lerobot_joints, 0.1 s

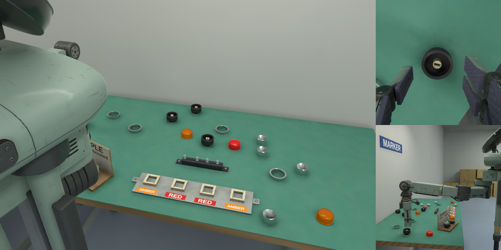R joints -81 96 86 71 85 96 150, 664 442 85, 0 0 -100, -64 77 0, 62. Torso joints 605. Base. Camera -114 -499 716, 74 41 -52, 49 -87 1
{"j1.pos": -80.8, "j2.pos": 95.9, "j3.pos": 86.1, "j4.pos": 70.7, "j5.pos": 85.4, "j6.pos": 95.8, "j7.pos": 150.1, "grip.pos": 52, "t1.pos": 604.9, "forward.pos": 0.0, "left.pos": 0.0, "turn_left.pos": 0.0}

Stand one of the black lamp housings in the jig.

{"j1.pos": -80.9, "j2.pos": 95.9, "j3.pos": 86.2, "j4.pos": 70.9, "j5.pos": 85.7, "j6.pos": 95.4, "j7.pos": 149.7, "grip.pos": 52, "t1.pos": 605.0, "forward.pos": 0.0, "left.pos": 0.0, "turn_left.pos": 0.0}
